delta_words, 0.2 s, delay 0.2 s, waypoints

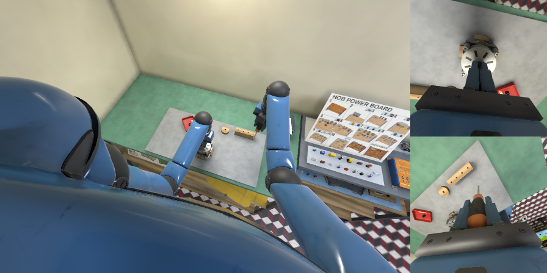R 261 671 441, 0 100 -1, 71 0 -71, 30. L -8 812 417, 0 100 0, -94 0 34, 7. Base. Head 25 60. Camera 912, 0 87 50, 100 0 0

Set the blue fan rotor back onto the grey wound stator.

R right 0 close 5 L right 0 tipaway 0 open 25 B500500499 E499500
